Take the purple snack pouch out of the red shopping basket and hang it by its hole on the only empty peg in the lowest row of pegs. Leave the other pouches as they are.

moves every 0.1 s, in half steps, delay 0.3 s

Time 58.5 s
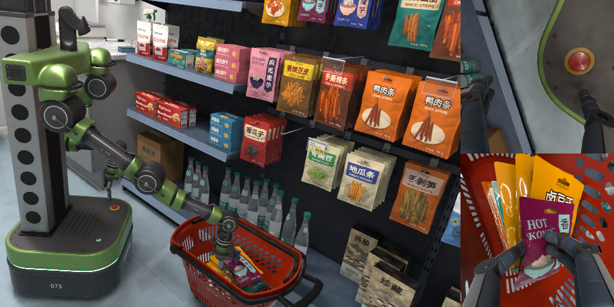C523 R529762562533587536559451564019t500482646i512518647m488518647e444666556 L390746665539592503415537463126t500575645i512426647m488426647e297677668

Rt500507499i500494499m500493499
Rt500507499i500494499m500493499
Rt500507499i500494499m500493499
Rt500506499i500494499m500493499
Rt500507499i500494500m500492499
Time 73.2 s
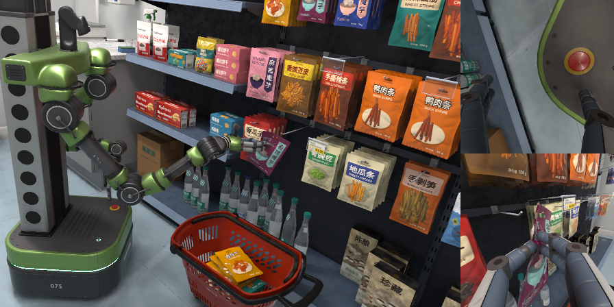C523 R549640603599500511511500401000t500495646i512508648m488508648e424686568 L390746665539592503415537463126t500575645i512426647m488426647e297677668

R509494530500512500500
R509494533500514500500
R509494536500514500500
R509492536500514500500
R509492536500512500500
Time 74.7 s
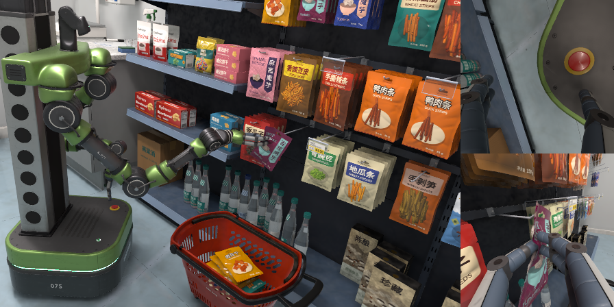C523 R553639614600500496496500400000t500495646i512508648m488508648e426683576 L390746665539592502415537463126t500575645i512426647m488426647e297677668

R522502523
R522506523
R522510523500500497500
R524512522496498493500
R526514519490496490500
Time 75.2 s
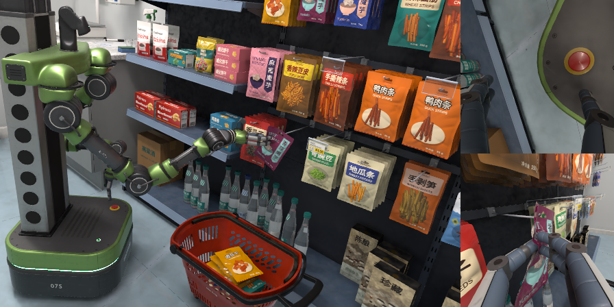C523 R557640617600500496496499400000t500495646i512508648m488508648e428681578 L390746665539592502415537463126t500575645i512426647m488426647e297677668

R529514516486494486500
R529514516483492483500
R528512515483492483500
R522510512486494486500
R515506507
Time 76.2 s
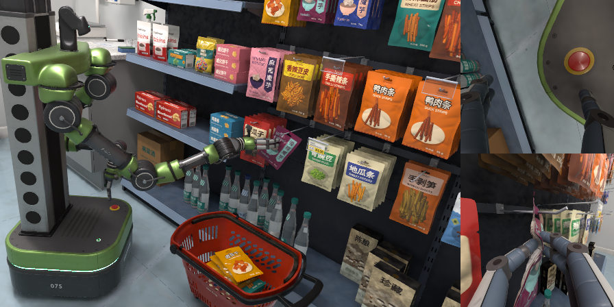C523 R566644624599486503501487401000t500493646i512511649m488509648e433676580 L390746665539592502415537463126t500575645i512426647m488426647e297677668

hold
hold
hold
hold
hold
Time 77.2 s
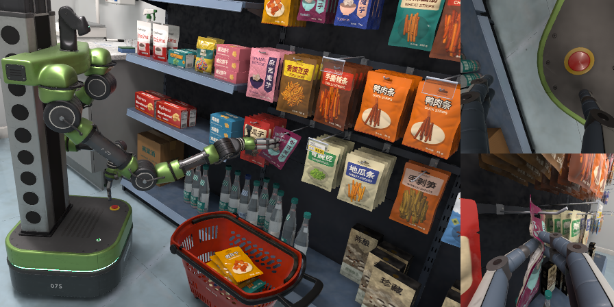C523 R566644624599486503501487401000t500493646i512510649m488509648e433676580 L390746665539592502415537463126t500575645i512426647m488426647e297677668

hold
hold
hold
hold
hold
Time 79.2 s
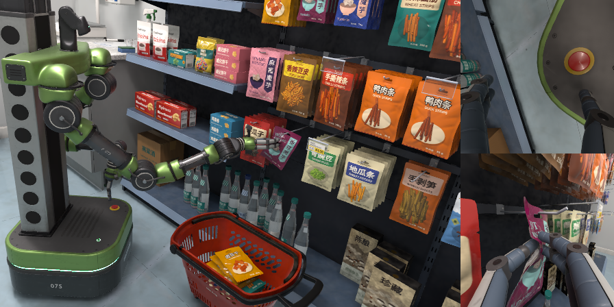C523 R566644624599486503501487401002t500491646i512511648m488509647e433676580 L390746665539592502415537463126t500575645i512426647m488426647e297677668

Rt500495500i500505500m500506500
Rm500502500
hold
hold
hold
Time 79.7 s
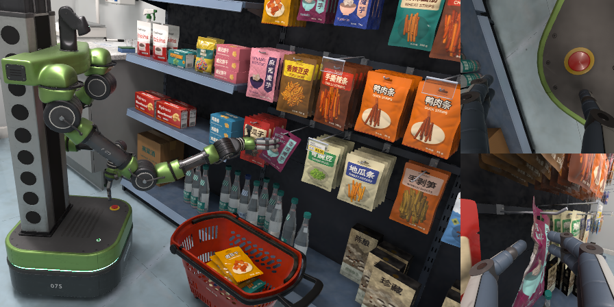C523 R566644624599486503501487401032t500475646i512524647m488524646e433676580 L390746665539592502415537463126t500575645i512426647m488426647e297677668

hold
R496498498
R486498500
R470500501
R452498502
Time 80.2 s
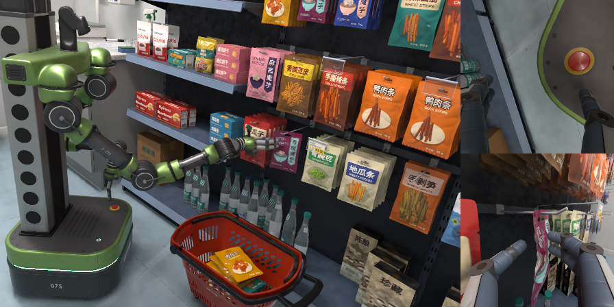C523 R566644624599486503501487401032t500475646i512524647m488524646e433676580 L390746665539592502415537463126t500575645i512426647m488426647e297677668

R438500501
R421502501
R408508499
R395510498
R391512496
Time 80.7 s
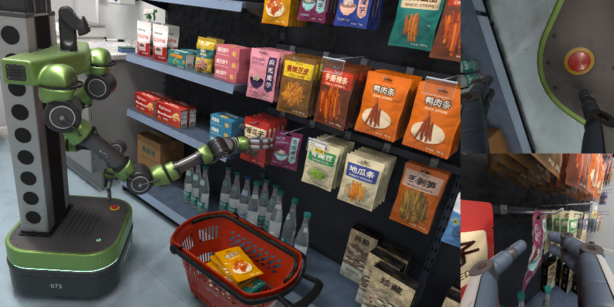C523 R557644624599486503501487401032t500475646i512524647m488524646e426682579 L390746665539592502415537463126t500575645i512426647m488426647e297677668

R402510496
R424508495
R453504498
R476502498
hold
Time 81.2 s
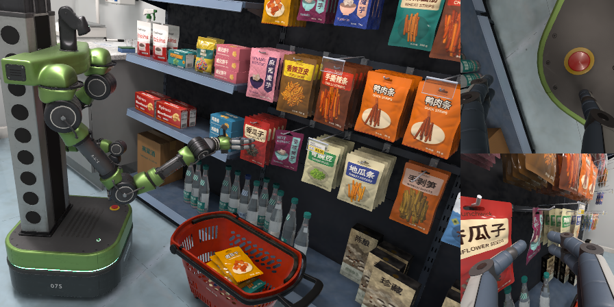C523 R538647624599486503501487401032t500475646i512524647m488524646e413691577 L390746665539592502415537463126t500575645i512426647m488426647e297677668

hold
hold
hold
hold
hold
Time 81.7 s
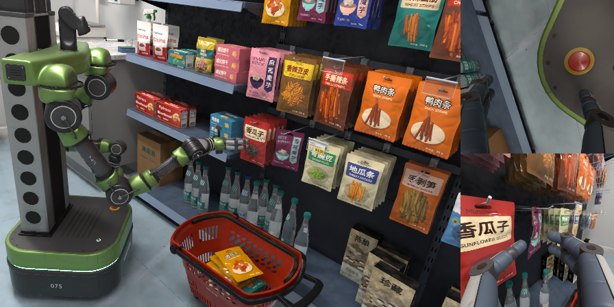C523 R534647624599486503501487401032t500475646i512524647m488524646e409694576 L390746665539592502415537463126t500575645i512426647m488426647e297677668

hold
hold
hold
hold
hold
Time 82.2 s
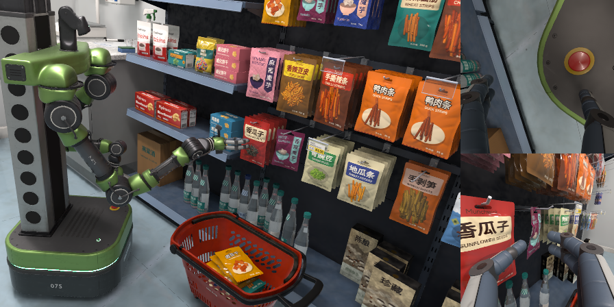C523 R534647624599486503501487401032t500475646i512524647m488524646e409694576 L390746665539592502415537463126t500575645i512426647m488426647e297677668

hold
hold
hold
hold
hold
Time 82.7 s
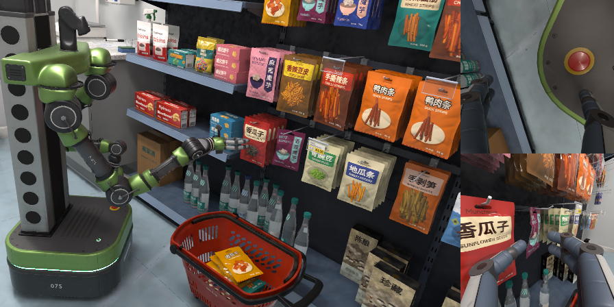C523 R534647624599486503501487401032t500475646i512524647m488524646e409694576 L390746665539592502415537463126t500575645i512426647m488426647e297677668

hold
hold
hold
hold
hold
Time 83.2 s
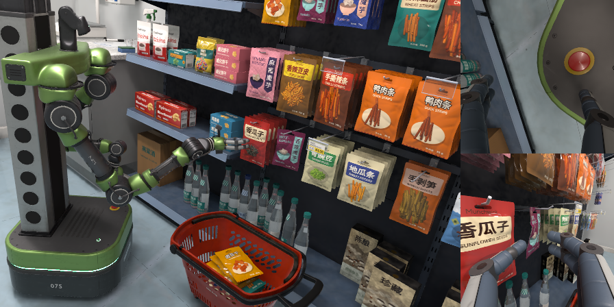C523 R534647624599486503501487401032t500475646i512524647m488524646e409694576 L390746665539592502415537463126t500575645i512426647m488426647e297677668

done
